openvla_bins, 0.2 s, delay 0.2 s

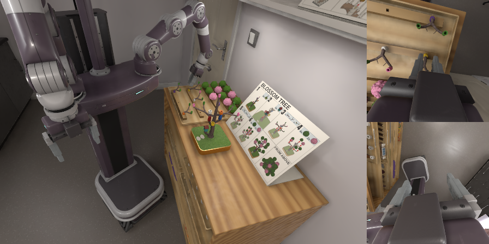R -308 73 553, -6 76 65, -71 42 -56, 94. L 49 -265 1281, -42 75 51, -26 -64 73, 25. Base. Camera 701, 6 -76 -65

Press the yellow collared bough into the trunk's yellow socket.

128 128 128 128 128 128 255 129 139 137 128 128 128 68 128 128 128
